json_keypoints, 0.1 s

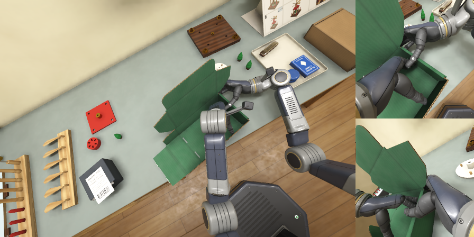R 609 -149 876, -7 98 -20, 100 7 -1, 67, tips 19 6 124, 22 87 126, 4 87 125, -12 88 122, -28 90 109. L 539 -131 836, -34 -18 -92, -86 45 23, 96, tips 16 12 123, 21 -105 124, 4 -106 125, -12 -108 122, -28 -104 102. Base. Camera 413 84 1484, 38 -9 -92, -62 -77 -18
{"right": {"points": [617.8, -266.6, 900.3, 565.8, -152.6, 876.5, 652.1, -146.2, 875.8], "thumb": [18.8, 5.7, 124.3], "index": [21.6, 87.1, 126.0], "middle": [4.1, 87.4, 125.3], "ring": [-12.4, 88.1, 121.7], "little": [-28.0, 90.2, 108.9]}, "left": {"points": [579.2, -109.7, 946.4, 488.5, -105.0, 848.9, 588.6, -157.2, 822.2], "thumb": [15.6, 12.1, 123.0], "index": [20.8, -105.0, 124.4], "middle": [3.6, -106.0, 124.9], "ring": [-12.1, -107.5, 121.5], "little": [-27.7, -104.3, 102.2]}, "base": [0.0, 0.0, 0.000]}

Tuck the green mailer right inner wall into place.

{"right": {"points": [617.9, -266.3, 887.3, 566.5, -152.3, 863.2, 651.8, -145.7, 864.2], "thumb": [-3.7, 6.8, 121.3], "index": [20.6, 87.1, 125.0], "middle": [4.1, 87.5, 125.3], "ring": [-12.4, 88.3, 121.7], "little": [-28.0, 90.4, 109.3]}, "left": {"points": [583.8, -110.4, 935.4, 489.9, -104.6, 841.0, 588.9, -157.0, 810.6], "thumb": [15.6, 12.2, 123.0], "index": [22.8, -110.3, 122.6], "middle": [3.6, -106.1, 124.9], "ring": [-17.7, -117.0, 118.6], "little": [-27.6, -104.5, 102.2]}, "base": [0.1, -0.1, 0.000]}
